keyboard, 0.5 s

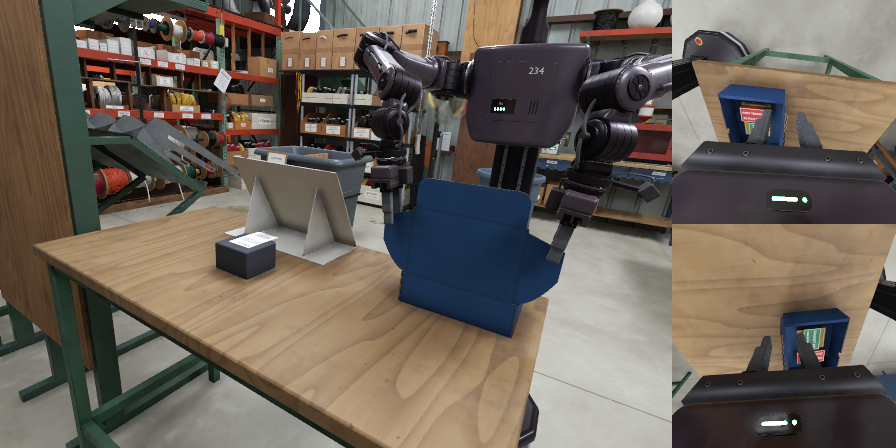R 145 223 818, 13 99 -5, 54 -3 84, 36. L 420 224 639, -10 99 10, -54 3 -84, 36. Base. Camera 427, 2 29 96, 100 -6 0

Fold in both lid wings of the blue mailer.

R> f1 x36 L> w1 x36
